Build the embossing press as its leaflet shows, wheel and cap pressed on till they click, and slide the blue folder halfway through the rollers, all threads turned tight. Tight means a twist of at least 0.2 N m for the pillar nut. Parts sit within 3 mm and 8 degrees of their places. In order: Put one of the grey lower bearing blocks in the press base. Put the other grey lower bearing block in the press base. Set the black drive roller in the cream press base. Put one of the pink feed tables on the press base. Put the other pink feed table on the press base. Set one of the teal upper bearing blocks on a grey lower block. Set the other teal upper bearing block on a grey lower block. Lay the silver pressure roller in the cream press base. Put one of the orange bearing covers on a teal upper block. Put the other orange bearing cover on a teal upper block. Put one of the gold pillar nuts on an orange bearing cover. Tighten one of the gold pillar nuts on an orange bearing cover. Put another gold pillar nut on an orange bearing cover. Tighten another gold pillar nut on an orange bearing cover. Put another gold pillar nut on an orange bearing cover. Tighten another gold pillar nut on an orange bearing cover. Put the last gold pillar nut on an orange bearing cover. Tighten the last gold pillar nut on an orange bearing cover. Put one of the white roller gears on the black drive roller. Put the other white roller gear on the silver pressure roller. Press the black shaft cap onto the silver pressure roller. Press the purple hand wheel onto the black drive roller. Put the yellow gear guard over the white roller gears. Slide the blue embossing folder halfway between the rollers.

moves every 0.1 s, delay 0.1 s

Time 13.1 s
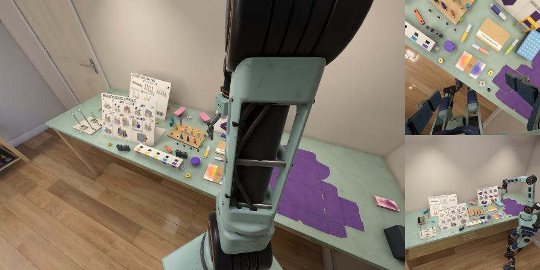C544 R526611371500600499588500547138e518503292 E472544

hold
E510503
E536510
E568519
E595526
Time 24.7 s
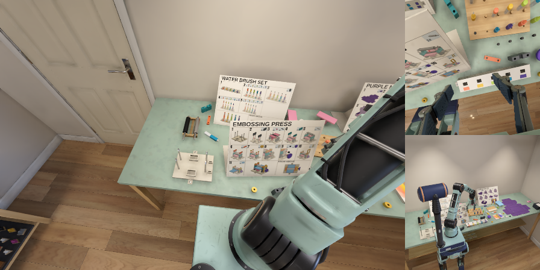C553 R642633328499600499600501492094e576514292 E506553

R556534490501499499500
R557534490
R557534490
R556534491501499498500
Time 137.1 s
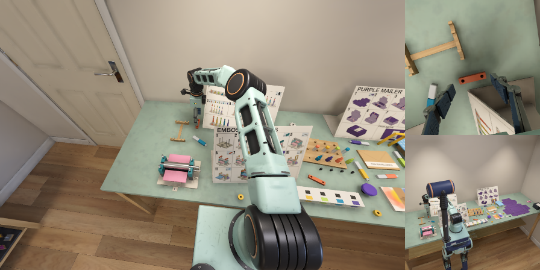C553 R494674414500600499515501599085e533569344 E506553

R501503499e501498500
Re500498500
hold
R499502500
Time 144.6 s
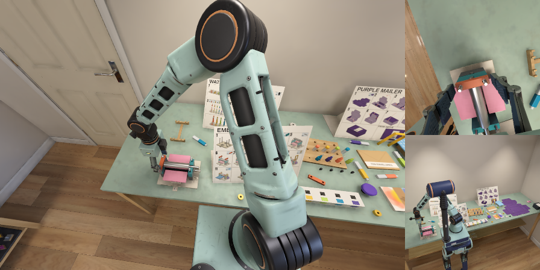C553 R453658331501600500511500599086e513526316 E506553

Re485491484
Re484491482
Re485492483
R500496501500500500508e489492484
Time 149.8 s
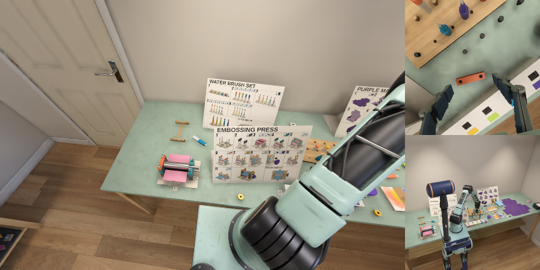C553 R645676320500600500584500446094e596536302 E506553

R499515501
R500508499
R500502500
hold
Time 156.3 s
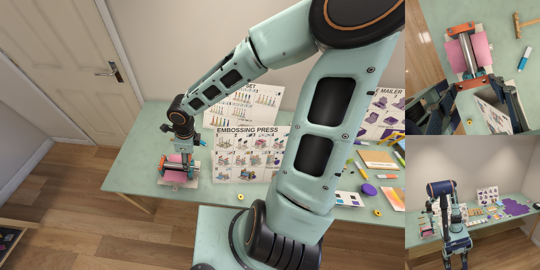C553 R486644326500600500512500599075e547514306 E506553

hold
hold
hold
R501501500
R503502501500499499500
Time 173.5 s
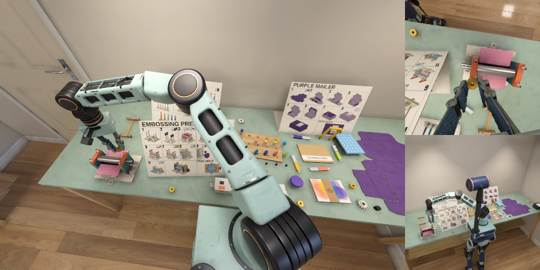C553 R406641340500600501404500471024e494561329 E506553

B501531500
B501533500
B500534500
B500533500
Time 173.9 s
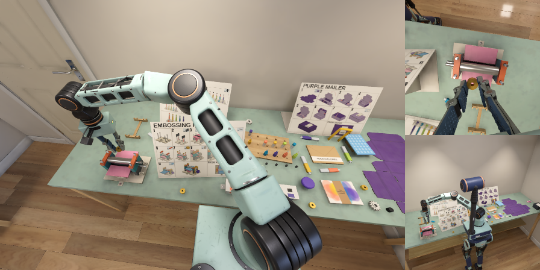C553 R406641340500600501404500471024e495561329 E506553

B500531500
B501528500
B501523500
B500518500
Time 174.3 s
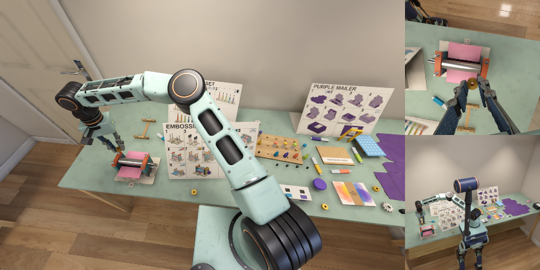C553 R406641340500600501404500471024e493561329 E506553

B500512500
B500506500
hold
hold
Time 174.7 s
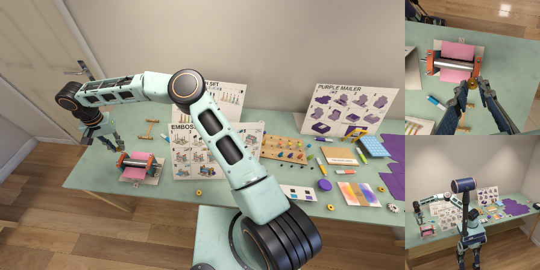C553 R406641340500600501404500471024e493561329 E506553

hold
hold
R499504501
R499508502
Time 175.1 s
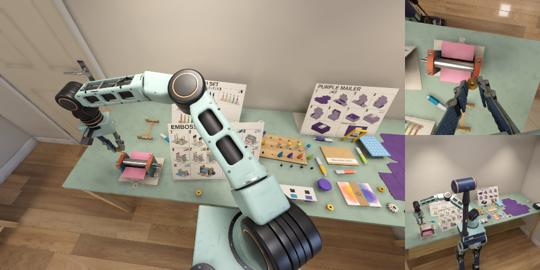C553 R406641340500600501404500471024e493561329 E506553

R499511501
R500511500
R500506500
hold
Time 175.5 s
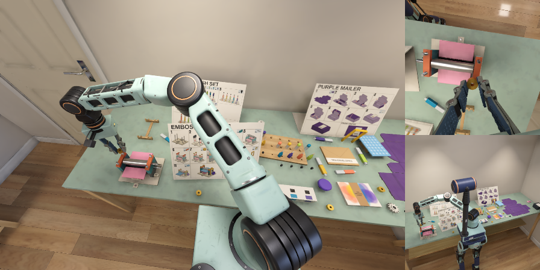C553 R406646340500600500404500471024e493563330 E506553

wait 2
R499500501
R498502502499500500500
R497503503
R496503504
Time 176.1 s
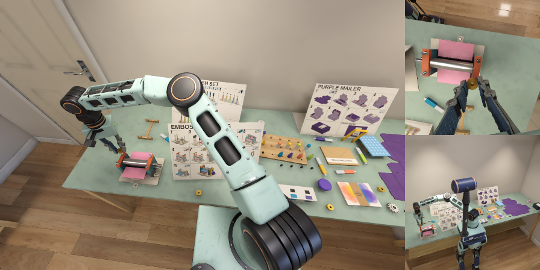C553 R406646341500600500404500471024e492564330 E506553

R496502504
R497502503
R498503502
R499504501
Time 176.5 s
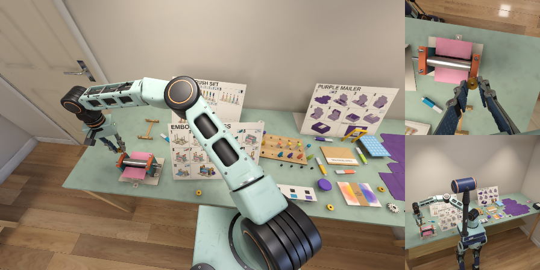C553 R404647342500600499404500471024e490565329 E506553

R499505500
R500506500
R500506500
R500505500
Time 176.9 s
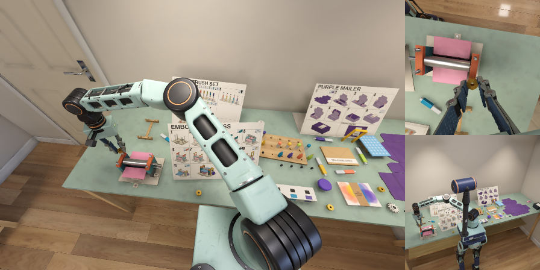C553 R404650342500600500404500471024e490567329 E506553

R500505500
R500506500
R500506500
R500505500
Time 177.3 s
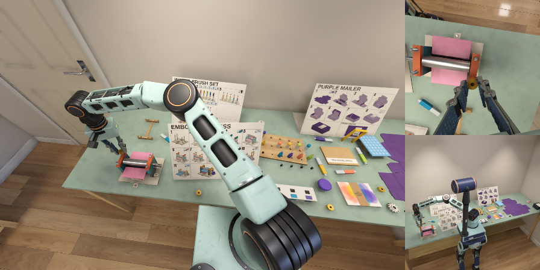C553 R404652342500600500404500471023e489568329 E506553

R500503500
hold
hold
hold
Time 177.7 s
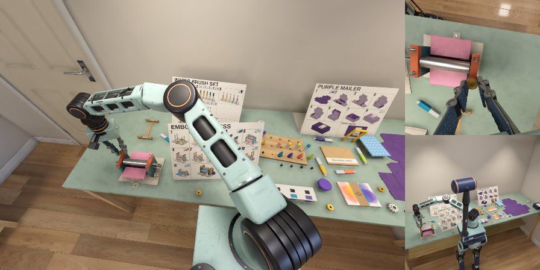C553 R404654342500600499404500471023e489568329 E506553

hold
R501501501
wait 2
R501501501500524500500e500499500
R501501501500549500500
R501501501500558500500e498494498
R501501501500557500500
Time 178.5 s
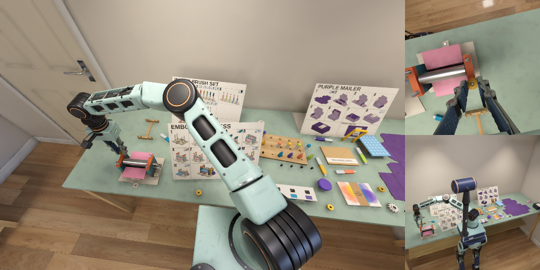C553 R404654342500600499401500516023e489567329 E506553

R500501501500558500500
R500501502500558499500e497496496
R500501502500558499500
R500501502500558500500
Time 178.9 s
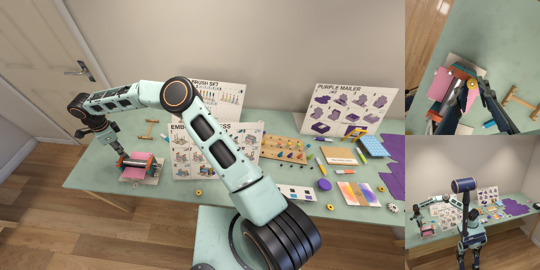C553 R404654342500600500450500586023e488564328 E506553

R500501502500557500500
R500501502500557500500
R500501503500558500500e497494496
R500501503500558500500
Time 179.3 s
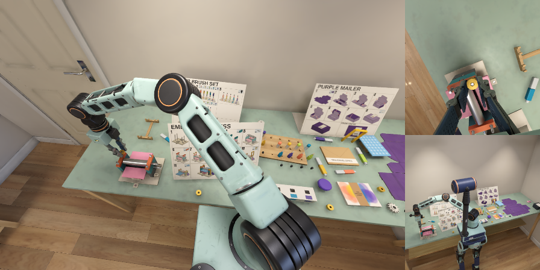C553 R404654342500600499533501594023e487560325 E506553

R500501503500558500500
R501501503500558500500
R501501503500558500500e496494495
R501501504500558499500
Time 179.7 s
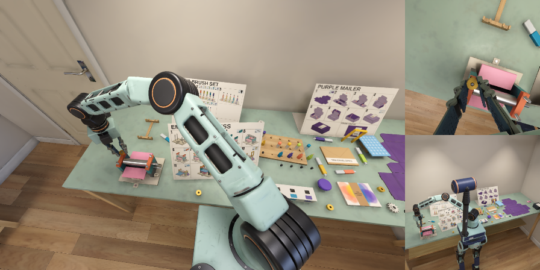C553 R404654342500600499594501535023e485557322 E506553

R501501504500558499500
R501501504501559499500
R501501504501559499500e496492491
R502501504501558499500e495494492
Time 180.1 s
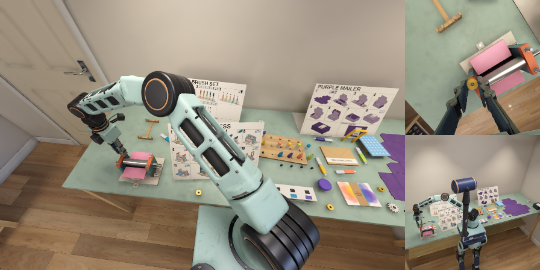C553 R404654342499600498587500450023e483554319 E506553

R502501504501558499500e494494491
R502500503500557499500
R502500503500557499500
R502500503500554499500
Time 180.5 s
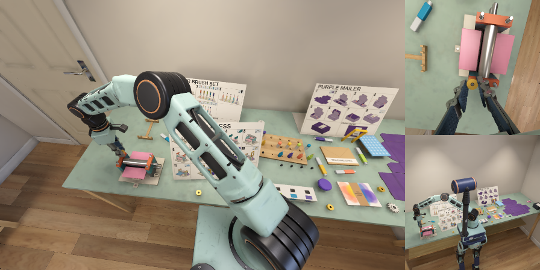C553 R404654342499600499508499400023e480550314 E506553

R502500503500534499500e491496489
R502500503500512499500
hold
hold
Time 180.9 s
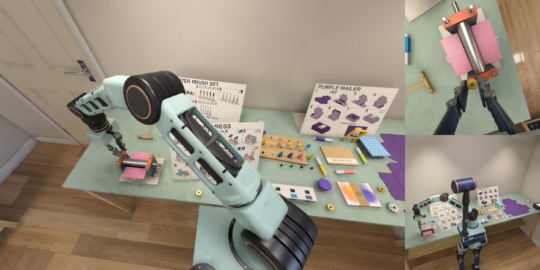C553 R404654342499600499477499403023e478548311 E506553

R500500500500500500500
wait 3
R501500502501475499510e499500498
R502500503501451499509
R502500502500442500500
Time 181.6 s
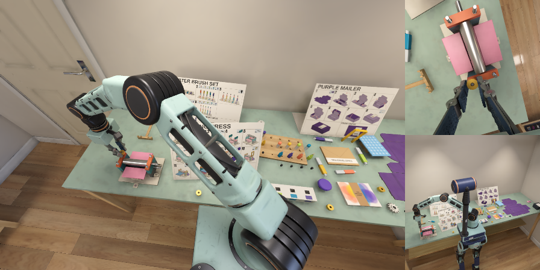C553 R404654342500600499492499400026e478548310 E506553

R501500501500441500500
R500500499500441500500
R499501499500442500500
R500501500500442500500e507508511
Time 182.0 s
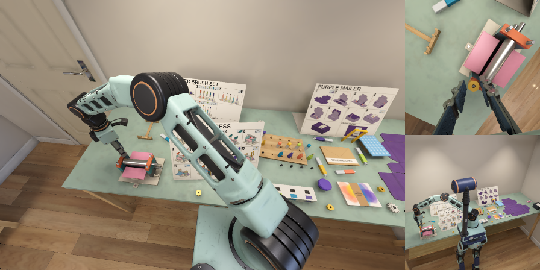C553 R404654342500600499572500430032e480550314 E506553

R500500500500442500500
R500500500500441500500
R499500499500441500500
R500500500500443500500e506509510
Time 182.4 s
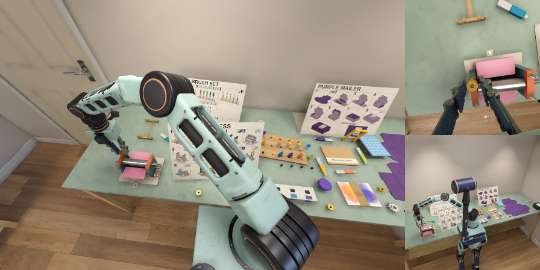C553 R404654342500600500599500512032e483553318 E506553

R500500500500443500500
R500501500500442500500
R500501499500441500500
R500500500500442500500e505510509
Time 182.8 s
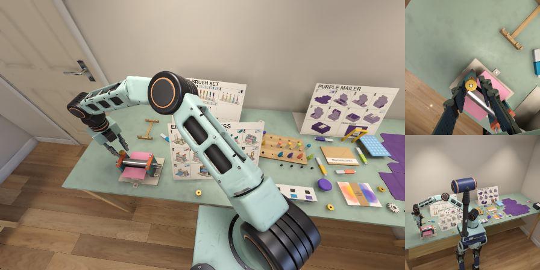C553 R404654342500600500554500584032e485557322 E506553

R500500500500442500500
R500501500500442500500
R500500499500442500500
R500500499500441500500e504510506
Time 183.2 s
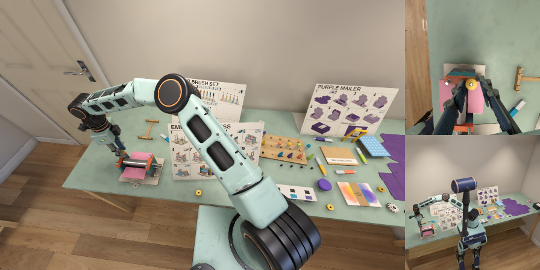C553 R404654342500600499470501595032e487561325 E506553

R500500500500442500500
R500500501500442500500
R500500500500442500500
R500500499500441501500e503509506
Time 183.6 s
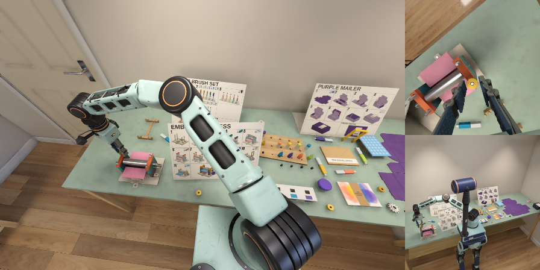C553 R404654342500600499407500536032e488564327 E506553

R499500500500441501500
R500501500500442500500
R500500500500446500500
R500500500500467500500
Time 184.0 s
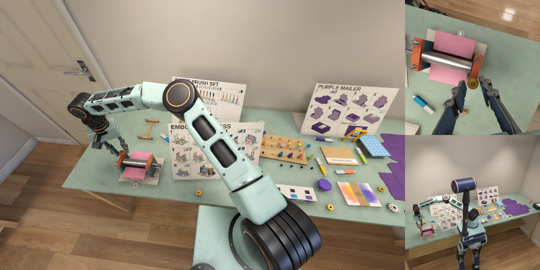C553 R404654342500600499419500442032e489568329 E506553

R500500500500488500500
Re501503501
hold
hold
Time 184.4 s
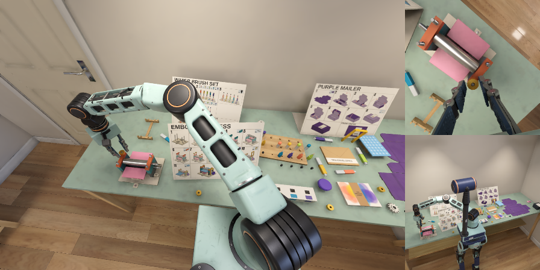C553 R404654342500600499432500427032e489569329 E506553

R500500500500525500481
R500500500500550500500
R500500500500558500500e499494498
R501500501500558500500
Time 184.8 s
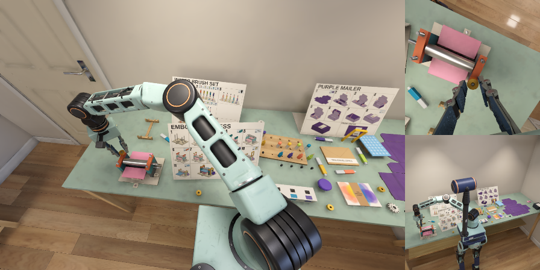C553 R404654342500600499410499456026e489567329 E506553

R501500501500558499500
R501500501500559499500e497493496
R501500501500559499500
R501500501500559499500
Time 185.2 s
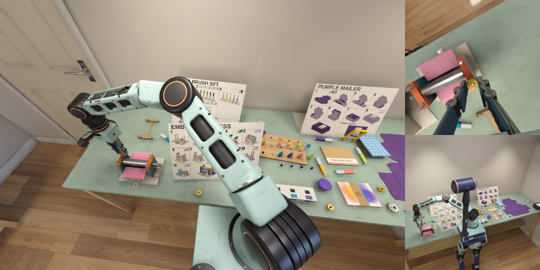C553 R404654342500600499414500552025e488563327 E506553

R500500501500558499500
R500500501500557499500e496495495
R500500502500558499500
R500500502500558500500
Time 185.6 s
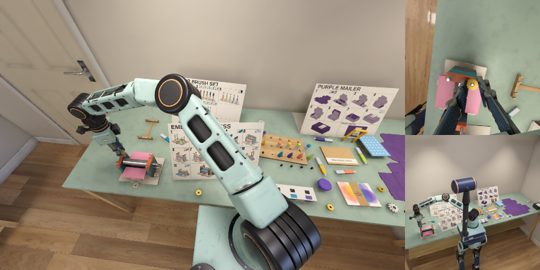C553 R404654342500600499475501597025e487561325 E506553

R501500502500559500500
R500500502500559499500e496492492
R500500502500559499500
R501499502500559500500
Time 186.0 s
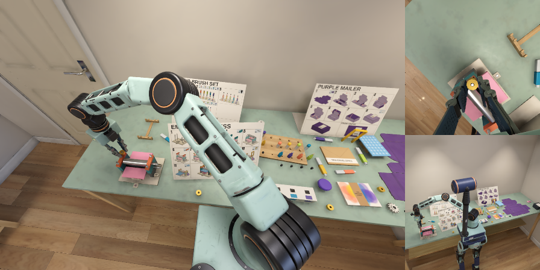C553 R404654342500600499559501581025e485557322 E506553

R501499502501558500500e496491493
R501499503501558499500
R501499503500558499500
R501499503501559499500
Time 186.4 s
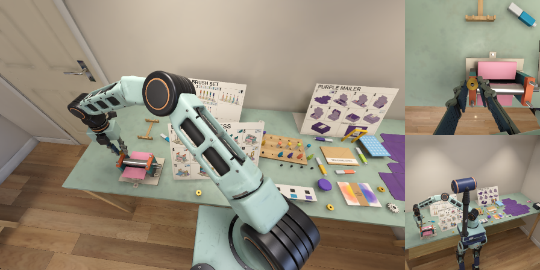C553 R404654342499600499600501506025e483553319 E506553

R501499503501559499500e494494491
R501499503501559499500
R501499503501558499500
R501499503501558499500
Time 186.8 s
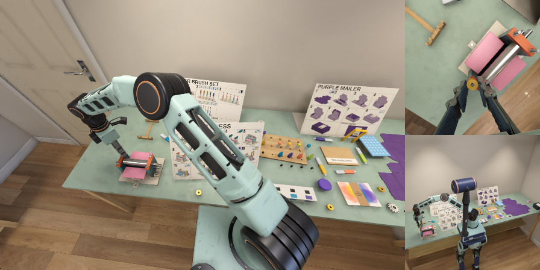C553 R404654342500600499567499426025e480551315 E506553

R501499503500558499500
R501499503500555500500
R501499503501534500500
hold
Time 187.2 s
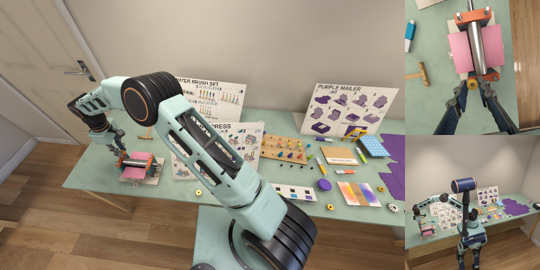C553 R404655342499600499481498402025e477548309 E506553

R501499503501502499500
hold
hold
R500500500500500500500
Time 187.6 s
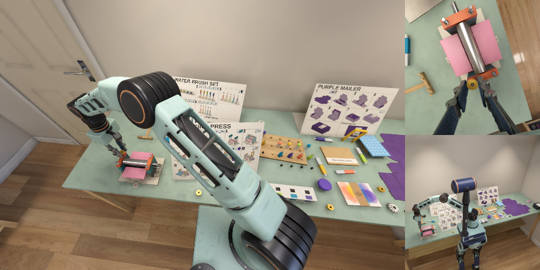C553 R404655342500600499477499403025e476548308 E506553

hold
hold
hold
R501499502501474500510
R501499503501450500507
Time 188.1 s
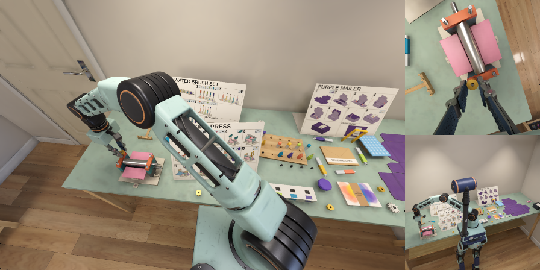C553 R404655342500600499476499403025e476548308 E506553

R501500502500442500500
R500500500500442500500
R500500499500441500500e509506513
R500500499500441500500
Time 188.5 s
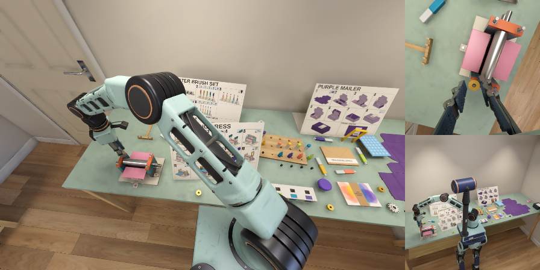C553 R404654342500600499554500416032e479549312 E506553

R500501500500442500500
R500500499500443500500
R500500499500443500500
R500500500500441500500e507509511
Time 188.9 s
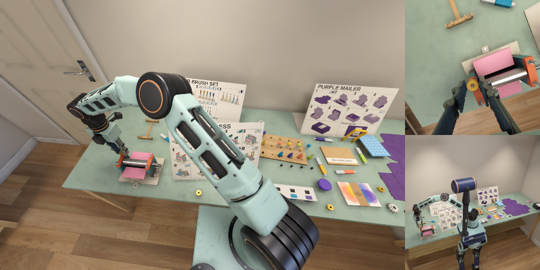C553 R404654342500600500599500489032e482552317 E506553

R499500500499441500500
R500500500499442500500
R500501500500442500500
R500501499500442500500
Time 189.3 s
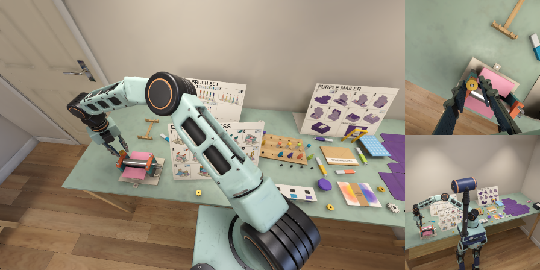C553 R404654342500600499571501570032e484556321 E506553

R500501499500442500500e506509508
R500500500500441501500
R500500500500442500500
R500500500500442500500
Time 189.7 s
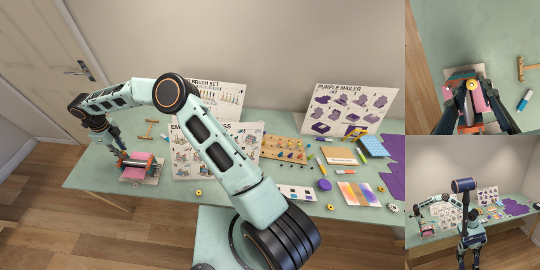C553 R404654342500600499490501600032e486559324 E506553

R499500500500442500500e505511507
R500500500500442500500
R500500500500442500500
R500500499500442501500
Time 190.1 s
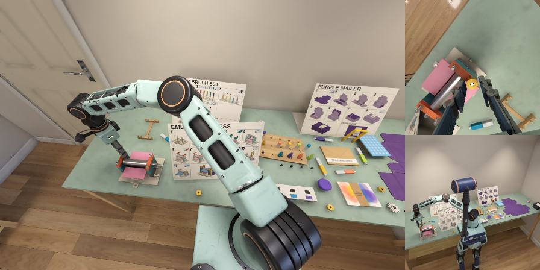C553 R404654342500600499417501556032e488563327 E506553

R500500499500442501500
R500501500500441500500e504511505
R500501500500441500500
R500500500500446500500
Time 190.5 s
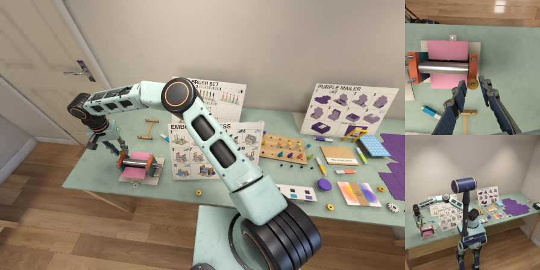C553 R404654342500600499405500470032e489567329 E506553

R500500499500466500500
R500500500
hold
hold
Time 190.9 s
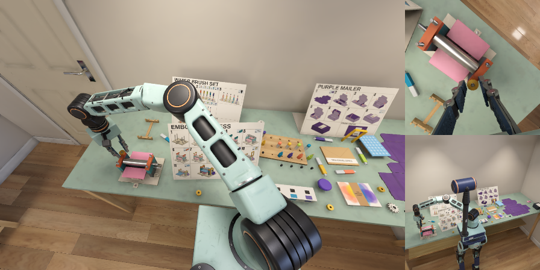C553 R404654342500600499432500427032e489568329 E506553

hold
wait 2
R499500499
hold
hold
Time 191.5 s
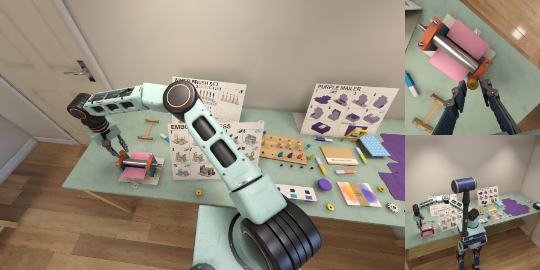C553 R404654342500600499431500427032e489568329 E506553

hold
R500500500500524500481
R500500500500549500500e501496499
R500500500500557500500
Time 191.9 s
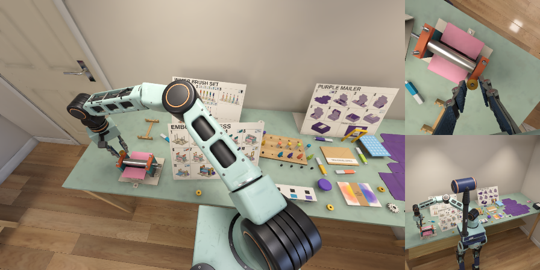C553 R404654342500600499415500447027e489568329 E506553

R500500500500558500500
R500500500500559500500
R500500500500558500500e498492496
R500500500500558499500
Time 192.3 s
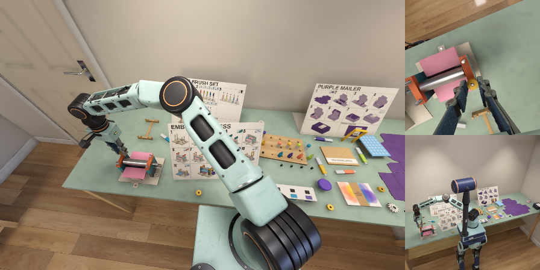C553 R404654342500600499405500531025e488564327 E506553

R500500500500559499500
R500500500500559500500e496492495
R500500500500558500500
R500500501500558499500
